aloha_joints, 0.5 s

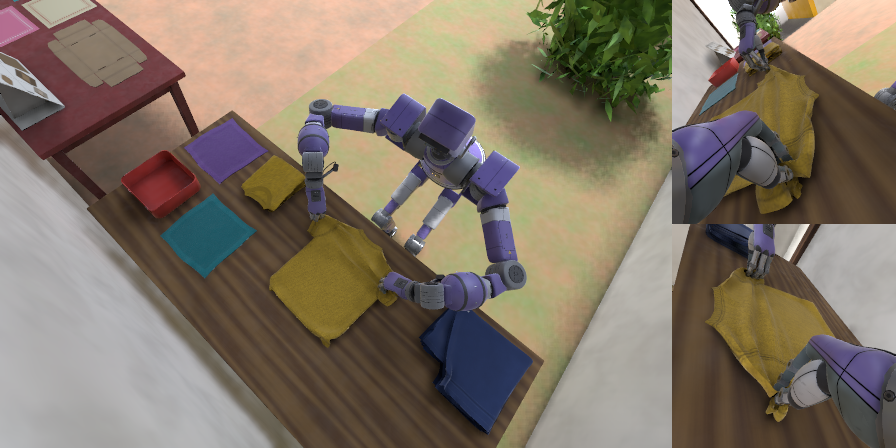R joints 99 68 -54 115 89 -67 -6, 510 -216 42, 0 0 -100, 66 75 0, 0, tips 14 42 125, 22 52 126, 1 51 125, -12 47 121. L joints 108 51 -62 92 106 -78 -49, 540 166 26, 0 0 -100, -7 100 0, 3, tips 13 -42 124, 21 -60 126, 4 -61 126, -14 -61 123. Torso joints 253. Base. Camera 968 188 1196, -37 -26 -89, -67 74 6
[1.883, 0.884, -1.090, 1.606, 1.847, -1.366, -0.850, 0.04, 0.013, -0.042, 0.124, 0.021, -0.060, 0.126, 0.004, -0.061, 0.126, -0.014, -0.061, 0.123, 1.735, 1.191, -0.942, 2.004, 1.550, -1.161, -0.106, 0.00, 0.014, 0.042, 0.125, 0.022, 0.052, 0.126, 0.001, 0.051, 0.125, -0.012, 0.047, 0.121, 0.253, 0.000, 0.000, 0.000]

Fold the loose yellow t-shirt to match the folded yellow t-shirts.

[1.888, 0.892, -1.082, 1.601, 1.855, -1.379, -0.856, 0.40, 0.015, -0.020, 0.125, 0.021, -0.073, 0.125, 0.004, -0.073, 0.126, -0.013, -0.074, 0.122, 1.841, 1.065, -0.929, 1.952, 1.609, -1.319, -0.160, 0.00, 0.019, 0.078, 0.106, 0.019, 0.032, 0.115, 0.005, 0.040, 0.120, -0.012, 0.047, 0.121, 0.253, 0.000, 0.000, 0.000]
